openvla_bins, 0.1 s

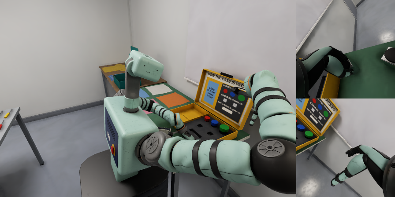R 441 84 611, 4 89 46, 90 -23 37, 81, tips 13 -10 103, 18 89 104, 3 90 105. L 249 303 951, 5 88 47, -89 -17 43, 25, tips 13 -20 104, 18 -58 105, 3 -58 104. Base. Camera 1556, -4 -89 -46

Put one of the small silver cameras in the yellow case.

128 128 128 128 128 128 255 128 128 128 128 128 128 128 128 128 128 125 127 128 128 128 32 128 128 128 128 128 128 128 128 128 128 128 128
